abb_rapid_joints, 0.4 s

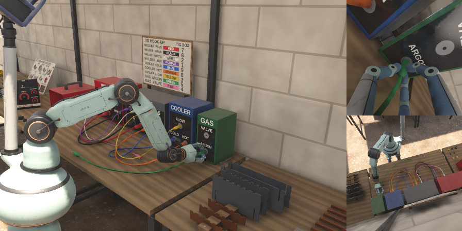R joints 34 57 93 -41 -57 79, 642 -298 63, 96 0 -28, 14 -87 48, 12, tips 0 -16 144, 11 6 144, -12 7 144. Torso joints 276. Base. Camera -506 -1253 782, 66 67 -33, 71 -70 1
MoveAbsJ [33.7,56.9,93.4,-40.9,-57.4,79.4], vmax, fine, tool0;
g_MoveTo 12.0;
Set_thumb [0.0,-15.8,144.3];
Set_index [11.0,5.9,143.9];
Set_middle [-11.6,7.1,144.4];
Set_torso [276.1];
Set_base [0.0,0.0,0.0];

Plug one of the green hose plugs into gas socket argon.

MoveAbsJ [33.3,57.2,92.3,-40.8,-56.4,79.7], vmax, fine, tool0;
g_MoveTo 31.6;
Set_thumb [0.0,14.9,123.1];
Set_index [-24.8,-14.2,109.3];
Set_middle [25.0,-14.5,109.7];
Set_base [-0.1,0.0,0.0];
